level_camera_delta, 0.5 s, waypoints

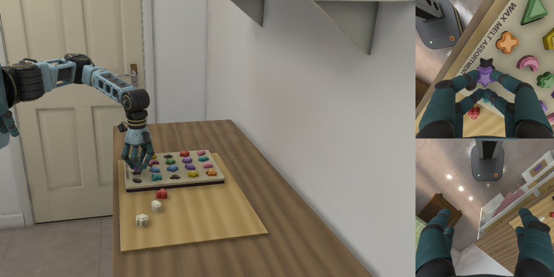R -467 293 744, 0 100 0, 48 0 87, 112, tips 19 -66 131, 19 66 131, -19 66 131, -19 -66 131. L -219 545 1170, 1 100 -1, 62 0 78, 18, tips 19 17 131, 19 -17 131, -19 -7 129, -19 5 129. Base. Camera 1513, 1 36 93, 100 -2 0

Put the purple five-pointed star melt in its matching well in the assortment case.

R501500499 L494510509501500501486t500492498i500514495m500508497r500492497 B500500500
